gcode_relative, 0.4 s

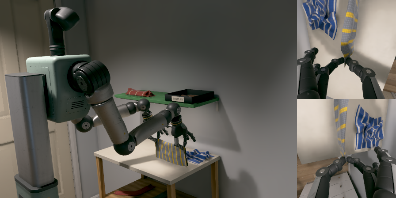R 636 -186 131, 31 5 -95, 95 2 31, 0, tips 0 -10 145, 23 77 145, 0 7 147, -23 77 145. L 636 27 128, 29 -6 -96, -96 1 -29, 0, tips 0 6 146, 23 -78 145, 0 -11 148, -23 -78 145. Base. Camera -576 -1282 701, 66 73 -18, 74 -67 -6

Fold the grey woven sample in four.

T1 G91 G1 X5.0 Y0.7 Z8.3 A0.1 B-1.6 C0.7 S0.0
T2 G91 G1 X3.5 Y0.6 Z9.2 A0.1 B-1.4 C0.6 S0.0
